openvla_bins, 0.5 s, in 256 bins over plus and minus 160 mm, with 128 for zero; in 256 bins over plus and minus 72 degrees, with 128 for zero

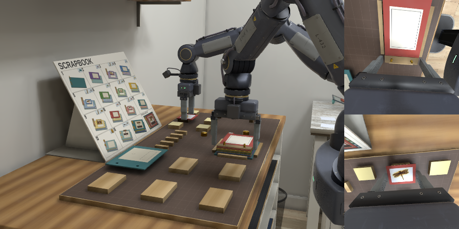R 58 -2 1517, -1 98 22, 33 -20 92, 77. L 172 78 1125, -1 97 22, 94 9 -32, 103. Base. Camera 374, 1 -97 -22

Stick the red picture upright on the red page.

148 109 75 128 128 128 156 76 111 100 128 128 128 254 128 128 128
